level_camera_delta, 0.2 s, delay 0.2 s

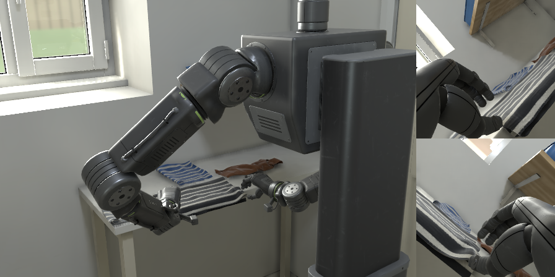R 111 592 1361, -47 65 59, -41 -76 51, 23, tips 12 22 104, 18 57 105, 3 57 105, -11 57 102, -23 59 92. L -113 573 1235, 2 70 72, -2 72 -70, 21, tips 13 -23 105, 18 -56 105, 3 -56 105, -10 -57 102, -23 -58 92. Base. Camera 1420, -1 29 96, 100 3 0

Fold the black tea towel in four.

R491494480506498505509t500495500i500504500m500504500r500505500l500504500 L507455518484516503505t500503500i500499500m500499500r500499500l500499500 B500500500
